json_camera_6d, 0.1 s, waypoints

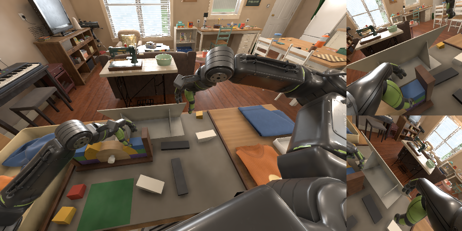R 46 -42 479, 0 71 70, -50 -61 62, 63, tips 15 8 124, 24 85 125, 7 86 125, -10 40 66, -21 39 60. L -186 95 519, 39 63 68, 4 72 -69, 63, tips 15 -8 125, 24 -86 126, 6 -86 125, -10 -41 64, -21 -39 59. Base. Head -20 45. Camera 1387, 0 -71 -71
{"right": {"position": [0.046, -0.042, 0.479], "rotation": [-0.867, 0.349, -0.356, -0.499, -0.609, 0.616], "gripper": 0.063, "thumb": [0.015, 0.008, 0.124], "index": [0.024, 0.085, 0.125], "middle": [0.007, 0.086, 0.125], "ring": [-0.010, 0.040, 0.066], "little": [-0.021, 0.039, 0.060]}, "left": {"position": [-0.186, 0.095, 0.519], "rotation": [0.921, -0.293, -0.257, 0.037, 0.722, -0.691], "gripper": 0.063, "thumb": [0.015, -0.008, 0.125], "index": [0.024, -0.086, 0.126], "middle": [0.006, -0.086, 0.125], "ring": [-0.010, -0.041, 0.064], "little": [-0.021, -0.039, 0.059]}, "base": [0.000, 0.000, 0.000], "head": [-0.349, 0.785]}

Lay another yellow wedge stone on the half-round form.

{"right": {"position": [0.046, -0.042, 0.479], "rotation": [-0.867, 0.350, -0.355, -0.499, -0.609, 0.617], "gripper": 0.063, "thumb": [0.015, 0.007, 0.124], "index": [0.024, 0.086, 0.125], "middle": [0.007, 0.085, 0.125], "ring": [-0.010, 0.040, 0.066], "little": [-0.021, 0.039, 0.060]}, "left": {"position": [-0.268, 0.072, 0.514], "rotation": [0.928, 0.108, -0.357, -0.332, 0.675, -0.659], "gripper": 0.064, "thumb": [0.015, -0.008, 0.124], "index": [0.023, -0.086, 0.126], "middle": [0.006, -0.086, 0.125], "ring": [-0.010, -0.041, 0.066], "little": [-0.021, -0.039, 0.059]}, "base": [-0.001, -0.001, -0.001], "head": [-0.337, 0.787]}
